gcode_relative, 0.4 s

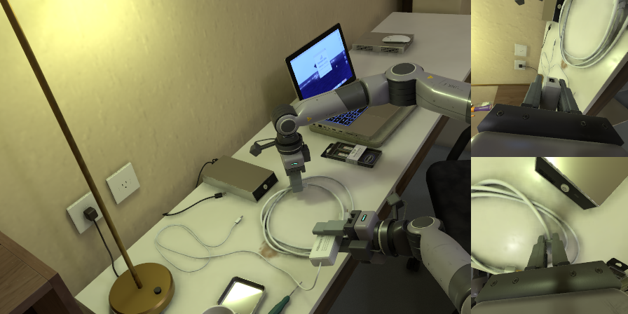R 467 -535 39, -4 -1 -100, -4 -100 1, 15. L 469 -260 117, 72 -60 -34, -28 21 -94, 31. Camera 616 358 780, -1 -83 -56, -98 13 -18

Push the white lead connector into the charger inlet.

T1 G91 G1 X-9.0 Y22.9 Z28.8 A-2.0 B2.6 C-15.2 S0.0
T2 G91 G1 X0.0 Y0.0 Z0.0 A0.0 B0.0 C0.0 S0.0
